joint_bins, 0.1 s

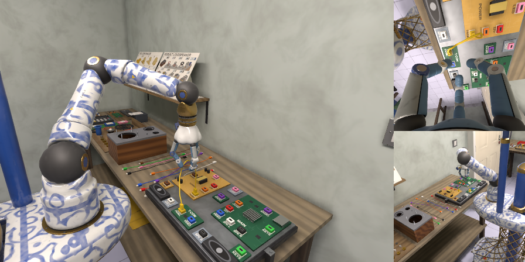R joints -59 50 -97 119 52 75 -19, 421 -61 220, 3 -1 -100, 76 -64 3, 34, tips 0 -25 147, 21 12 147, -22 12 146. Torso joints 564. Base. Camera 17 -637 588, 57 75 -33, 80 -60 2

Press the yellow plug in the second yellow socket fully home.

127 123 130 132 125 123 99 61 128 128 128 128 128 128 128 128 128 128 128 128 128
